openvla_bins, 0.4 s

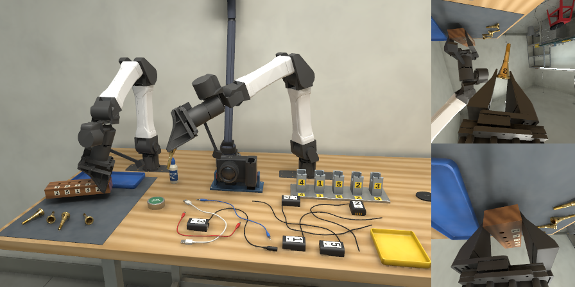R -364 139 1208, -33 91 25, 12 31 -94, 60. L -131 15 1059, -85 50 -18, 19 -3 -98, 23. Camera 541, -3 -95 -31

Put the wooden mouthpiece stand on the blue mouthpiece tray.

138 96 122 125 95 118 169 126 121 133 145 124 114 45
